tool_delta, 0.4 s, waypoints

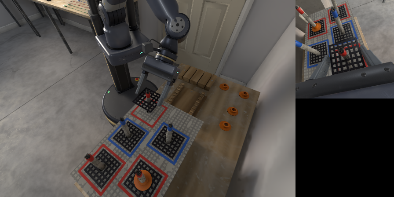R -18 363 291, -42 70 -58, -80 1 60, 78. Base. Camera 609, -5 79 61, 100 6 0

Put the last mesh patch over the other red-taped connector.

R457501544500500500494 B500500500
